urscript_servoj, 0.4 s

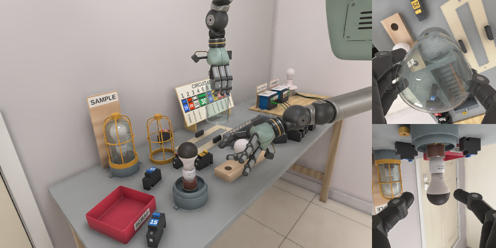R joints -22 17 -45 114 -1 -16 -95, 345 114 148, 61 71 -34, -76 65 -1, 54, tips 0 -37 145, 23 99 132, 0 35 146, -23 103 129. L joints 109 -2 -116 91 -63 18 -34, 488 -60 289, 0 0 -100, 80 -60 0, 81, tips 0 50 145, 23 -43 147, 0 -48 146, -23 -43 147. Torso joints 911. Base. Camera 34 656 494, 61 -70 -38, -77 -63 -6
servoj([-0.3890, 0.2978, -0.7832, 1.9810, -0.0115, -0.2823, -1.6655]) # right
rq_move(147) # right
set_thumb([0.000, -0.037, 0.145]) # right
set_index([0.023, 0.099, 0.132]) # right
set_middle([0.000, 0.035, 0.146]) # right
set_ring([-0.023, 0.103, 0.129]) # right
servoj([1.9047, -0.0339, -2.0203, 1.5863, -1.1066, 0.3211, -0.5989]) # left
rq_move(91) # left
set_thumb([0.000, 0.050, 0.145]) # left
set_index([0.023, -0.043, 0.147]) # left
set_middle([0.000, -0.048, 0.146]) # left
set_ring([-0.023, -0.043, 0.147]) # left
set_torso([0.911])
set_base([0.000, 0.000, 0.0000])

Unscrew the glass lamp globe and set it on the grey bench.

rq_move(146) # right
set_thumb([0.000, -0.036, 0.145]) # right
set_index([0.023, 0.103, 0.129]) # right
set_middle([0.000, 0.035, 0.147]) # right
servoj([1.7559, -0.1866, -2.1542, 1.3876, -0.9914, 0.2751, -0.8513]) # left
rq_move(123) # left
set_thumb([0.000, 0.027, 0.143]) # left
set_index([0.023, -0.031, 0.146]) # left
set_middle([0.000, -0.032, 0.145]) # left
set_ring([-0.023, -0.032, 0.146]) # left
set_base([0.000, 0.000, -0.0002])
